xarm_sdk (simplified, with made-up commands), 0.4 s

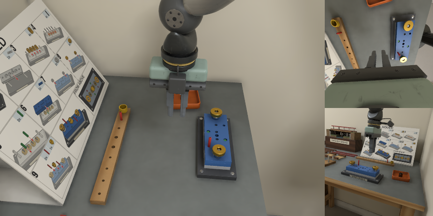R 560 -173 111, 0 0 -100, -100 1 0, 16. Base. Camera 546 321 532, 7 -76 -64, -100 -9 0
arm.set_servo_cartesian([559.8, -173.2, 110.7, -179.9, 0.2, -90.6])
arm.set_gripper_position(120)
base.move(0.0, 0.0, 0.0)

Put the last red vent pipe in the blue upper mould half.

arm.set_servo_cartesian([642.6, -207.1, 102.5, -179.7, 0.1, -90.5])
base.move(0.0, -0.1, 0.0)
